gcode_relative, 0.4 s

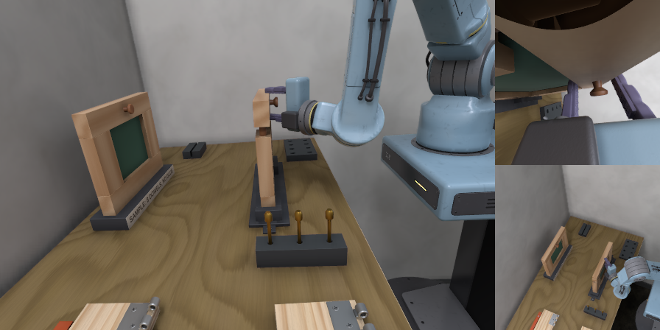R 486 60 188, 76 -65 -1, -1 -3 100, 46. Base. Camera 487 703 328, 10 -92 -37, -99 -7 -9

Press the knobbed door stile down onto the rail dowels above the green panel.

G91 G1 X-0.5 Y0.0 Z-8.9 A-0.3 B0.8 C0.4 S36.3
